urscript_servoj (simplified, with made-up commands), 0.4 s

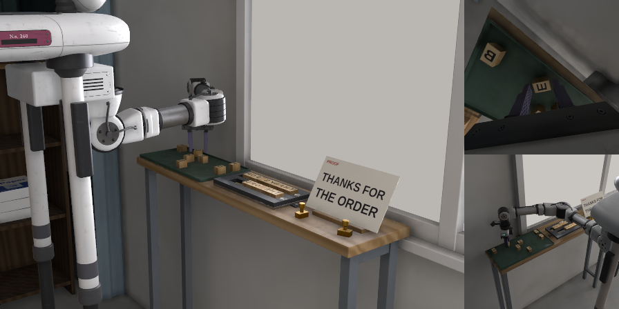R joints 3 92 -89 71 92 -91 17, 769 337 35, 0 1 -100, 78 -63 -1, 42. Torso joints 681. Base. Camera -407 -1441 564, 58 77 -25, 80 -60 0
servoj([0.0566, 1.6124, -1.5524, 1.2391, 1.6091, -1.5948, 0.2882])
rq_move(158)
set_torso([0.681])
set_base([0.000, 0.000, 0.0000])

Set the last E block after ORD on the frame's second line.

servoj([0.0572, 1.6081, -1.5534, 1.2396, 1.6048, -1.5922, 0.2882])
rq_move(251)
